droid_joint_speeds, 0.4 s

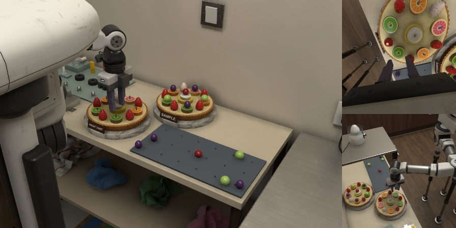R joints -75 99 93 108 82 85 60, 688 172 111, 0 -1 -100, 100 -4 0, 34. Torso joints 679. Base. Camera -147 -550 729, 73 45 -51, 54 -84 3

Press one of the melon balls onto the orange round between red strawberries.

[0.29, 0.08, -0.09, 0.27, -0.08, 0.02, -0.30, 0.69, 0.000, 0.000, 0.000, 0.000]
